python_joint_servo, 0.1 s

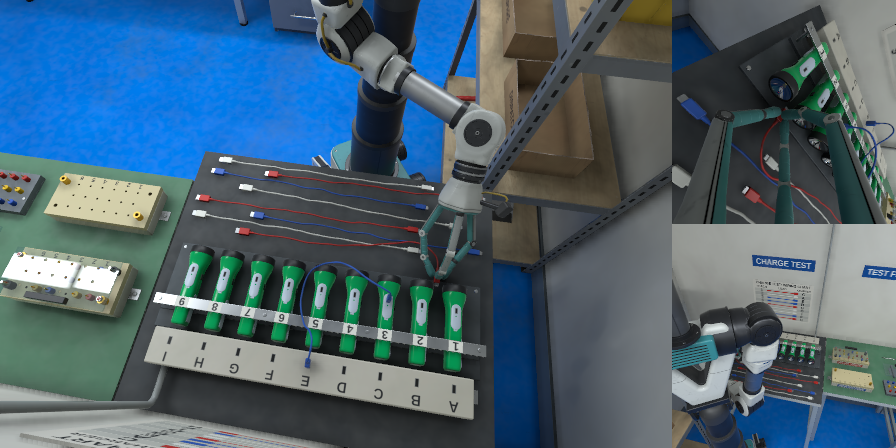R joints -3 -8 -26 89 -52 -70 131, 532 -142 833, 57 -43 -70, -25 -90 36, 4, tips 0 -12 199, 1 1 197, -10 7 199. Torso joints 519. Base. Camera 668 -429 1594, -39 17 -91, 40 92 0
arm.servo_j([-0.059, -0.146, -0.454, 1.545, -0.904, -1.229, 2.291])
arm.gripper.move(0.004)
arm.move_thumb(0.000, -0.012, 0.199)
arm.move_index(0.001, 0.001, 0.197)
arm.move_middle(-0.010, 0.007, 0.199)
torso.move(0.519)
base.move(0.000, 0.000, 0.000)

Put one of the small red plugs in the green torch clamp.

arm.servo_j([-0.049, -0.139, -0.448, 1.508, -0.908, -1.203, 2.316])
arm.gripper.move(0.000)
arm.move_thumb(0.000, -0.008, 0.197)
arm.move_index(0.000, 0.001, 0.197)
arm.move_middle(-0.006, 0.001, 0.197)
